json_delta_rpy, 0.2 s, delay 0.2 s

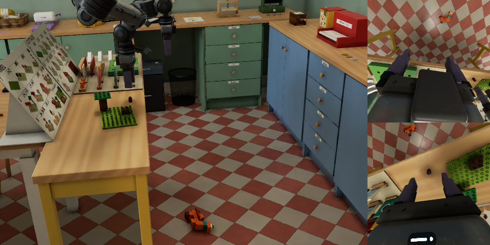R 320 -154 847, 0 0 -100, -13 -99 0, 64. L 495 171 894, 0 0 -100, 0 -100 0, 94. Base. Camera 416 -1845 1389, 6 91 -40, 100 -9 -4

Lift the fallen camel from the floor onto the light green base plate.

{}
